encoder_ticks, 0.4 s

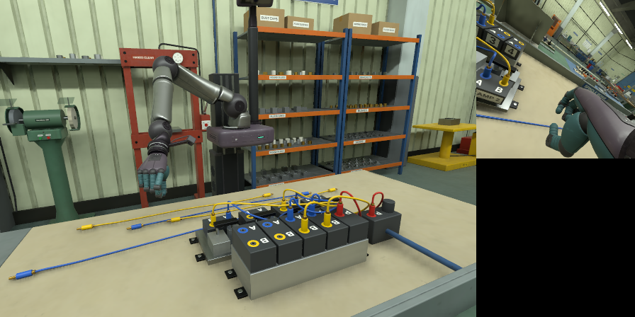R joints 88 62 48 97 -13 -2 -44, 493 -402 930, 25 -6 -97, 93 -27 26, 10, tips 17 29 107, 17 65 108, 6 43 74, -10 40 66, -21 39 59. Torso joints 745. Base. Camera 1193 -436 1212, -90 35 -25, 37 93 -3
3052,2754,2599,3149,1900,2023,1550,10,17,29,107,17,65,108,6,43,74,-10,40,66,-21,39,59,745,0,0,2048

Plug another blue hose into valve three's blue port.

2979,2693,2472,3158,1838,1961,1475,10,17,29,107,17,65,108,6,43,74,-10,40,66,-21,39,59,745,0,0,2048
